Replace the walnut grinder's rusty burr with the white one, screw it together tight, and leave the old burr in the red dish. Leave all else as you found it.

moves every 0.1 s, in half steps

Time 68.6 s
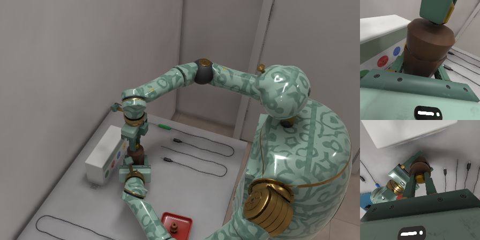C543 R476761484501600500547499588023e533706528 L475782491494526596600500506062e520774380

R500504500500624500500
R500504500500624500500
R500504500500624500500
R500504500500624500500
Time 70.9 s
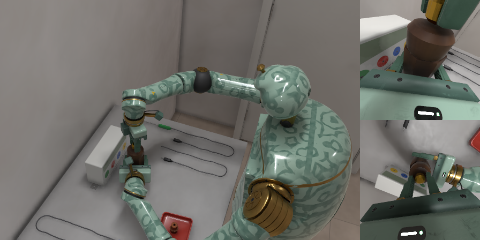C543 R476761484501600500544500410034e532715528 L475782491494526596600500506062e520773380

R500502500500448500500
R500500500500406500500
R500498500500382500500
R501500502500378500500
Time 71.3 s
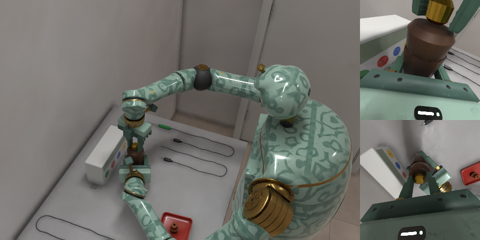C543 R476761484501600501590500457034e532713528 L475782491494526596600500506062e520773380

R499498503500378500500
R500498500500380500500
R500498500500380500500
R500500500502378499500
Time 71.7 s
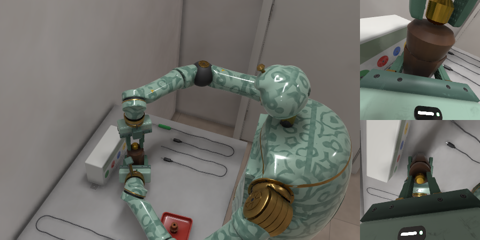C543 R476761484501600500591499542034e532708529 L475782491495526596600500506062e520773380

R501498502502378499500
R500498500500378500500
R500498500500378500500
R500500500500380500500e499494498
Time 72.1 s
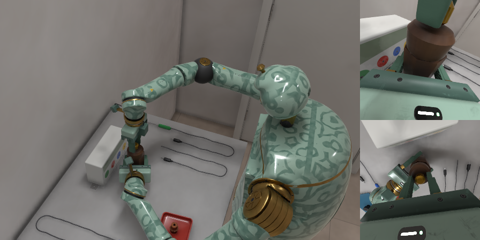C543 R476761484501600501525499597034e533705528 L475782491495526596600500506062e520773380

R500500500499380498500
R500500500499378498500
R500498500500378500500
R502498499500378500500
